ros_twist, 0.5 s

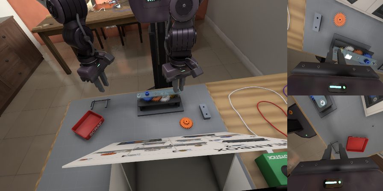R 439 -255 151, 0 0 -100, 95 -31 0, 24. L 443 41 112, 0 0 -100, 32 -95 0, 14. Base. Camera 831 -26 523, -66 -13 -74, -3 99 -14

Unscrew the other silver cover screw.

right_twist: {linear: {x: 0.000, y: 0.000, z: 0.000}, angular: {x: 0.00, y: 0.00, z: 0.00}}
right_gripper: {position: 0.024}
left_twist: {linear: {x: 0.000, y: -0.001, z: 0.001}, angular: {x: -0.01, y: -0.02, z: 0.41}}
left_gripper: {position: 0.000}
cmd_vel: {linear: {x: 0.000, y: 0.000}, angular: {z: 0.000}}
